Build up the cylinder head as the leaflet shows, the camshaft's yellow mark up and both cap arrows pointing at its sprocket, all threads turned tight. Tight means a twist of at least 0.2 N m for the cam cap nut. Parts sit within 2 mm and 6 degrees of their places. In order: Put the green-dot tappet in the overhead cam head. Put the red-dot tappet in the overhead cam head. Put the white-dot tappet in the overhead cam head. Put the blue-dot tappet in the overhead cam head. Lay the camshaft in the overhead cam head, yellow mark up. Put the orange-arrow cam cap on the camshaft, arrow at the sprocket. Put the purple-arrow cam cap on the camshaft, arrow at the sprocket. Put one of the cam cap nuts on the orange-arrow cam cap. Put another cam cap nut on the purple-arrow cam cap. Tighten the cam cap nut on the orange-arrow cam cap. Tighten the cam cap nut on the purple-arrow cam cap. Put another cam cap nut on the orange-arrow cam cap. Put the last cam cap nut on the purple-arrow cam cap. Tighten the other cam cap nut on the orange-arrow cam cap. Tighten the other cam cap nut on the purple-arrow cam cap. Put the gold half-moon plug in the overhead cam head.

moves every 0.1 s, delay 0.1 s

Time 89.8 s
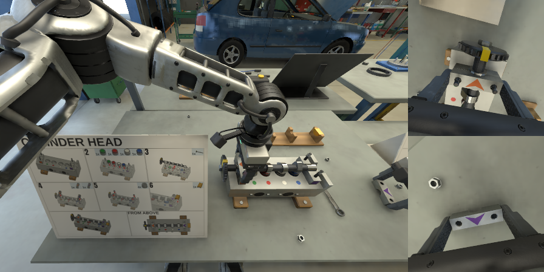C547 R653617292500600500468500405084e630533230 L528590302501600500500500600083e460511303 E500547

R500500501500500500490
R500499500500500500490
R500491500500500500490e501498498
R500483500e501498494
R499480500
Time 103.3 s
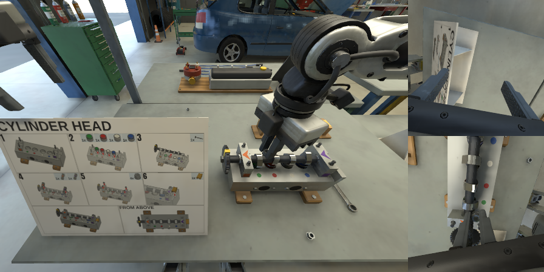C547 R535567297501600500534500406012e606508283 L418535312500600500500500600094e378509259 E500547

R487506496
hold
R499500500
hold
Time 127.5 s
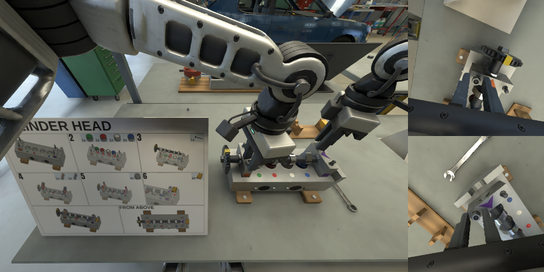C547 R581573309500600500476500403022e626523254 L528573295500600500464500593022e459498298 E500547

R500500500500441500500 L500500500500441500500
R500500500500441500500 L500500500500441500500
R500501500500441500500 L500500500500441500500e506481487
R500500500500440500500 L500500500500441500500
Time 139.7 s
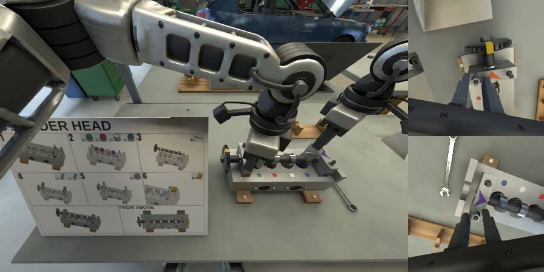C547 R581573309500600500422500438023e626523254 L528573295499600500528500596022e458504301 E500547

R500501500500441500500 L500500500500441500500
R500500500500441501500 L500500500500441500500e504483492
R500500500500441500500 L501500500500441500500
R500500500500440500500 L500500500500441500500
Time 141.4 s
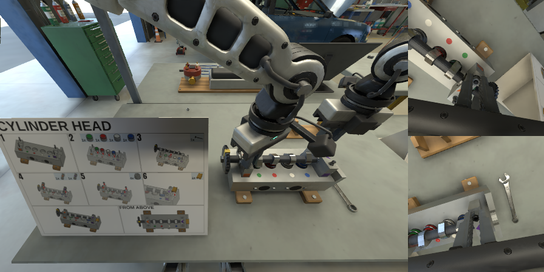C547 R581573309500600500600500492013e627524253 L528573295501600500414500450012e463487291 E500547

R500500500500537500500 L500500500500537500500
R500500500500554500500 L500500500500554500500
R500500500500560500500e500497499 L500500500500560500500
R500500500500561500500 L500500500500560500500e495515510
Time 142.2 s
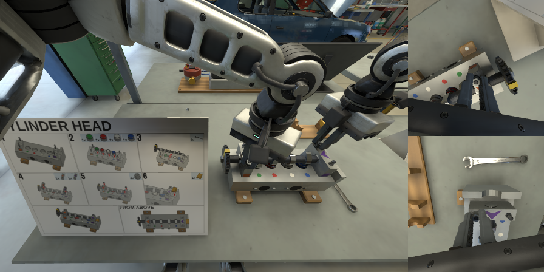C547 R581574309500600500513500401013e626523254 L528574295500600500432500573012e459498298 E500547

R500500500500561500500 L501501500500560500500
R500500500500561500500 L501501500499561500500
R500500501500561500500e500497500 L501501500499561500500e498511504
R500500501500561500500 L501501500500561500500
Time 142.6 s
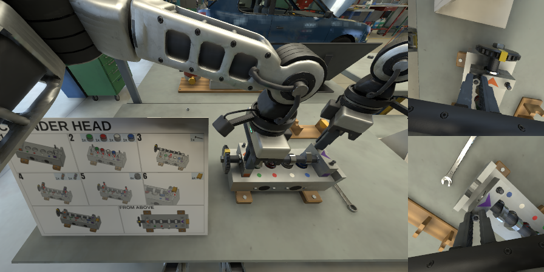C547 R581574309500600500424500435013e626523254 L528574295499600500525500597012e458505301 E500547

R500500501501561500500 L501501500500561499500
R500500501500561500500 L501501500499560500500
R500500501500560500500 L501501500499560500500
R500500501500560499500e500496500 L501501500500561500500
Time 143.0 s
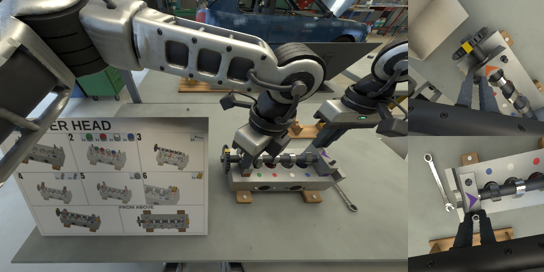C547 R581573309500600500400500508013e627523253 L528573295500600500586500551012e457509303 E500547

R500500501500561499500 L501501500500561500500
R500500501500561500500 L500501500500561500500
R500500501500561500500 L500501500500561500500
R500500500500561500500 L500501499500548500500
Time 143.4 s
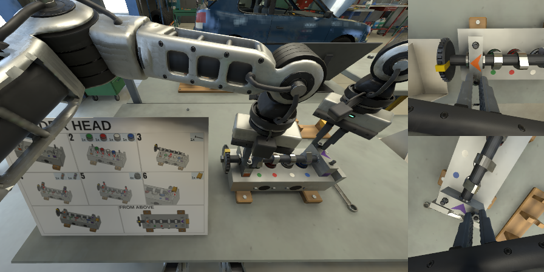C547 R581573309500600500453500588013e626522254 L528573295500600501590500456013e457514304 E500547

R500500500500561500500 L500500499499524500500
R500500500500548500500e500496499
R501501500500524500500 L500500500500501500500
R500500500500507500500
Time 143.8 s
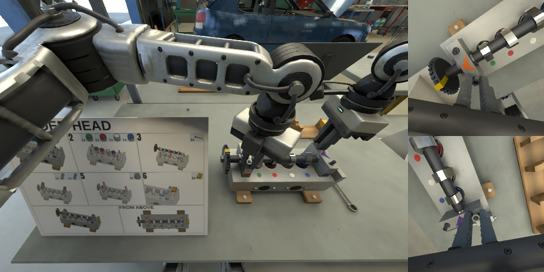C547 R581574309500600500526500597014e626522253 L528574295500600500571500429014e457516304 E500547

hold
hold
R500500500500500500510 L500500500500500500510
R500500500500500500508 L500500500500500500508
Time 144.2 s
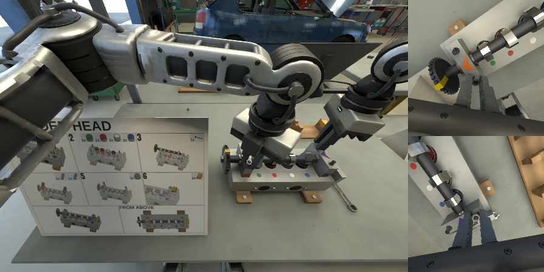C547 R581574309500600500528500596014e626522253 L528574295500600500571500429014e457515304 E500547

hold
hold
hold
hold
R501490500 L499488500
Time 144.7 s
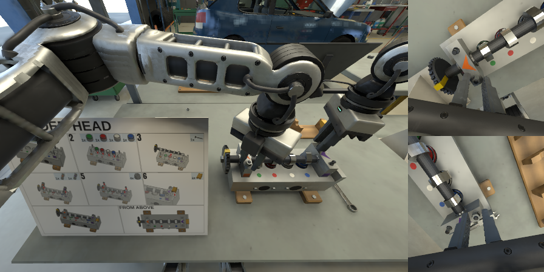C547 R581574309500600500528500596022e626522253 L528574295500600500571500429022e457515304 E500547

R506481499500498499508 L497474501500499500528
R525487498502493496500 L489458502500497500500
R546501495503488494500 L481448503500495500500e481471494
R557512493504486493500 L474444504500494500500
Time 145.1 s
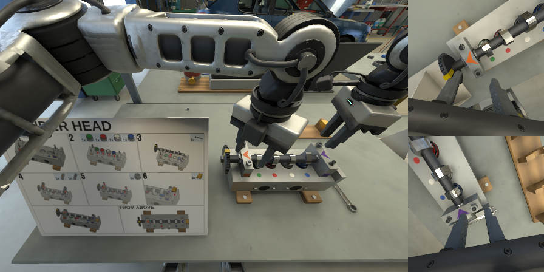C547 R588569308503600502521497598030e628524247 L525561295501600500573500431050e452507303 E500547

R559517493504485492500 L469446504500493501500
R560519494503484491500 L459455506500491501500
R560519494503484490500 L450468508500489500500
R560519493503485490500 L442483509499487500500
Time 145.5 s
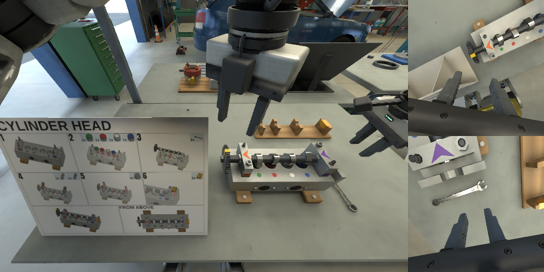C547 R610575306512599508501492600030e630529235 L513541297500600501579500439050e442500300 E500547

R560519493502485490500 L437495510499486501500e440497484
R560519494502485489500e497511476 L436501510500485501500e438495476
R560519494502485489500 L436501510500485500500e441503474
R560519494501485489500 L436501510499486501500e446511474
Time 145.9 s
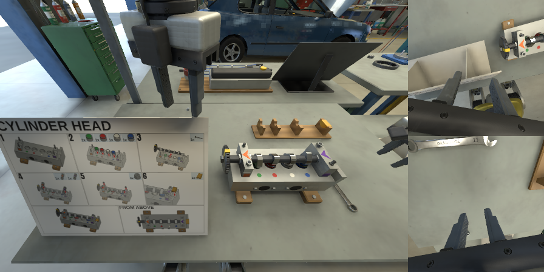C547 R635583303523596515478491597030e629534223 L487537301501600501590500456050e417498294 E500547

R560520493500485489500 L435501510499486501500e451515472
R559519493500486489500 L436501510500485501500e454513467
R555517494500487489500 L436501510500485501500e459509462
R543513496500490491500 L436502510500486501500e465511463
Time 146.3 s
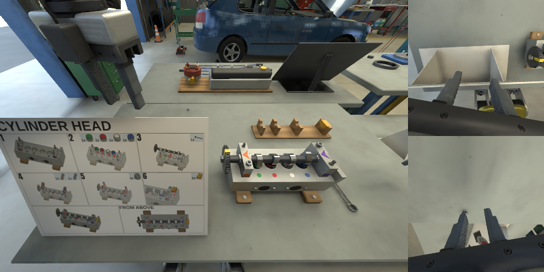C547 R663592299535591522454496589030e628536217 L456537306501600501598500479050e391504277 E500547

R530509498500493494500 L436503511500486501500e469517466
R515504499501496496500 L437506511500486501500e474519469
L440509510500486501500
L452509507500489501500
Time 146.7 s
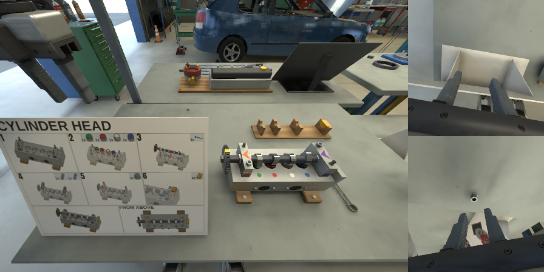C547 R674595298540588525446500584030e628536217 L430538310500600501600500499050e379512264 E500547

L467508505500492501500
L483505504
hold
hold
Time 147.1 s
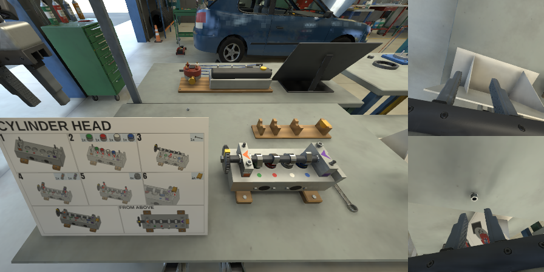C547 R674595298540588526446500584030e628536217 L418541312500600501600500509050e377514260 E500547

L500500500
R500501501
R500507501
R500514501
R500517501
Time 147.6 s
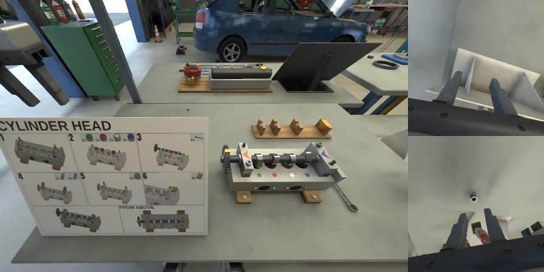C547 R674597298540588526446500584030e628536218 L418541312500600501600500509050e377515260 E500547

R499515501
R499513500
R500511500
R500507499
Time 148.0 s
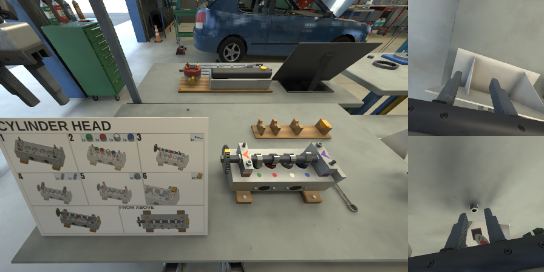C547 R674604299540588525446500584030e629535220 L418541312500600501600500509050e377515260 E500547

hold
R500500500
hold
R500500500500500501470
R500500500
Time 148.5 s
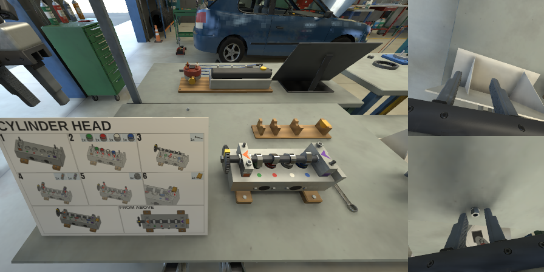C547 R674605299540588526446500584030e629535220 L418541312500600501600500509050e377515260 E500547

R500500500500500500500
hold
R500496500
R500487500
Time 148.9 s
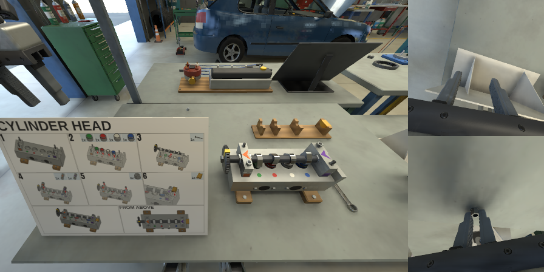C547 R674605299539588526446500584012e629535220 L418541312500600501600500509050e377515260 E500547

R500481500
R500479500
R500484500
hold
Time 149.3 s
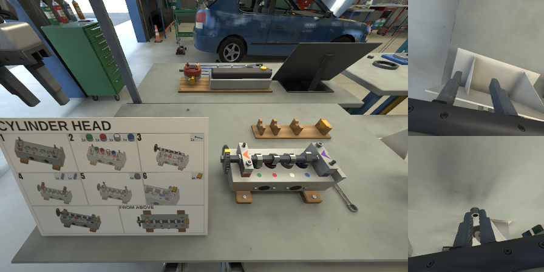C547 R674597299539588526446500584012e628535218 L418541312500600501600500509050e377514260 E500547

hold
hold
R489496502500498500500
R475491503499497500500e498503492
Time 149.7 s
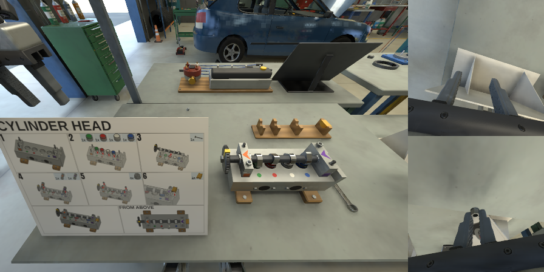C547 R674596299539588526446500584012e628535218 L418541312500600501600500509050e377514260 E500547

R459485504499495501500e498504492
R447481506499493501500e498504493
R440479507499492501500e499501496
R438479507499492501500
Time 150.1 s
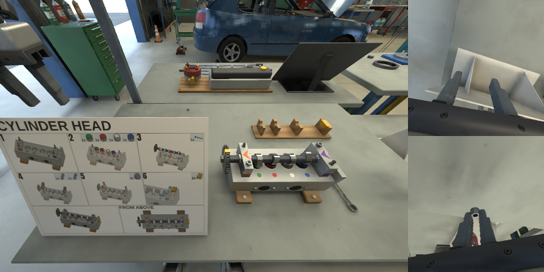C547 R658590301537589527440500580012e628536214 L418541312499600501600500509050e377514260 E500547

R438479507499492501500
R438479508500492501500
R438479508500492501500e503498519
R437479507499492501500
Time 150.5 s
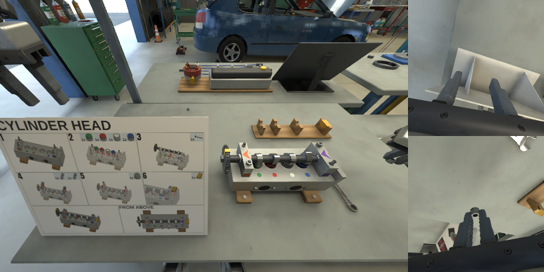C547 R629580304533589532430500572012e629535218 L418541312499600501600500509050e377514260 E500547

R437478507499492501500
R438479508499492501500
R439479512500492501500
R439479516500491501500
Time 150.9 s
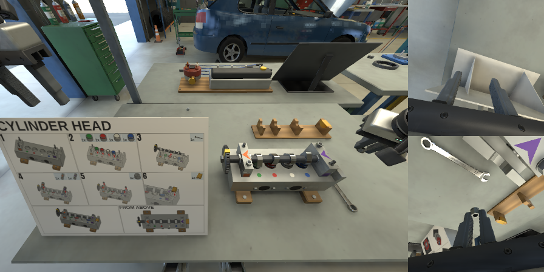C547 R602571307528589535422500563012e630529234 L418541312499600501600500509050e377514260 E500547

R438480517500492500500
R438482516500492500500e483472562
R438484512500492500500e477469558
R437485508500493501500e472470554
